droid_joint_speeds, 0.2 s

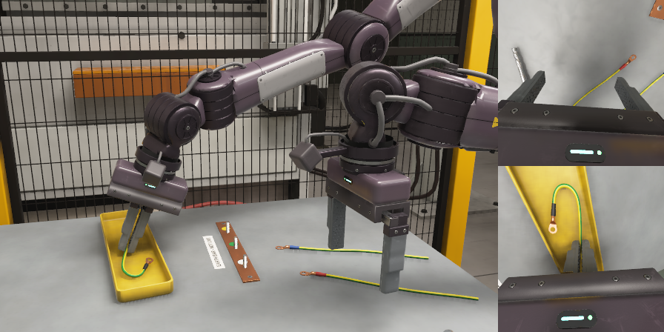R joints 50 2 -19 28 -12 -55 -56, 731 -187 23, 37 -5 -93, 92 -14 37, 3. L joints 9 -4 -22 93 -3 -103 25, 470 58 66, 0 0 -100, 0 -100 0, 110. Torso joints 854. Camera 786 521 345, -33 -90 -28, -94 34 0

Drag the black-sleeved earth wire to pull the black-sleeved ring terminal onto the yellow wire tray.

[0.01, 0.00, 0.00, -0.02, 0.00, 0.00, 0.00, 1.00, 0.00, 0.00, 0.00, 0.00, 0.00, 0.00, 0.00, 0.00, 0.000]
